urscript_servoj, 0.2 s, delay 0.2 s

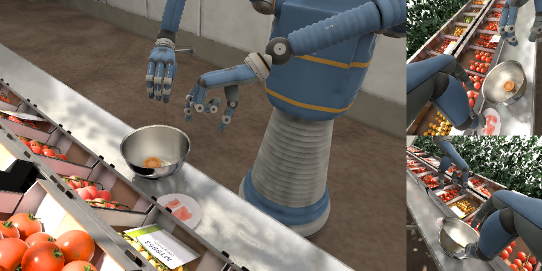R joints 135 23 -22 113 -67 66 17, 706 -403 1075, 52 29 -81, 70 41 59, 50, tips 26 37 198, 37 112 199, 7 113 199, -22 113 193. L joints 115 9 55 79 -92 -15 21, 839 -131 1134, 37 -9 -93, -48 83 -27, 54, tips 26 -20 198, 27 -129 200, 11 -70 119, -18 -65 106. Torso joints 342. Camera 1615 333 1731, -69 -42 -59, -53 84 3
servoj([2.3603, 0.3980, -0.3809, 1.9643, -1.1697, 1.1480, 0.2964]) # right
rq_move(172) # right
set_thumb([0.026, 0.037, 0.198]) # right
set_index([0.037, 0.112, 0.199]) # right
set_middle([0.007, 0.113, 0.199]) # right
set_ring([-0.022, 0.113, 0.193]) # right
servoj([2.0042, 0.1645, 0.9538, 1.3783, -1.6084, -0.2658, 0.3627]) # left
rq_move(166) # left
set_thumb([0.026, -0.020, 0.198]) # left
set_index([0.027, -0.129, 0.200]) # left
set_middle([0.011, -0.070, 0.119]) # left
set_ring([-0.018, -0.065, 0.106]) # left
set_torso([0.342])

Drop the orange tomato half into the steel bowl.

servoj([2.3766, 0.4002, -0.3976, 1.9716, -1.1930, 1.1501, 0.3126]) # right
rq_move(171) # right
set_index([0.037, 0.113, 0.200]) # right
servoj([2.0052, 0.1637, 0.9525, 1.3784, -1.6113, -0.2652, 0.3661]) # left
set_thumb([0.027, -0.020, 0.198]) # left
